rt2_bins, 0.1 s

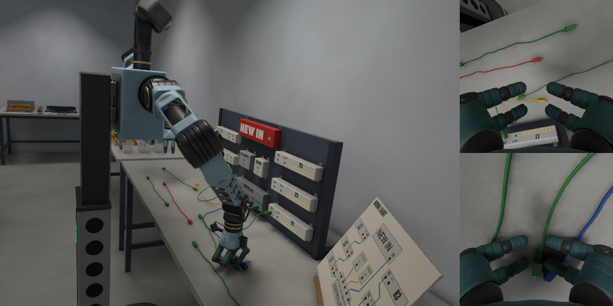R 276 -381 -7, 0 -2 -100, 90 44 -1, 20, tips 19 -18 109, 19 19 109, -19 18 109, -19 -18 109. L 284 406 172, 2 -1 -100, 29 96 -1, 24, tips 19 20 109, 19 -20 109, -19 -20 109, -19 20 109. Base. Camera -184 -1214 589, 44 87 -22, 90 -43 9

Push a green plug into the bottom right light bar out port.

0 128 128 128 128 128 128 226 128 130 128 128 128 128 128 127 128 128 129 128 128 128 128 128 128 128 200 128 128 128 128 128 128 128 128 128 128 128 128 128 128 128
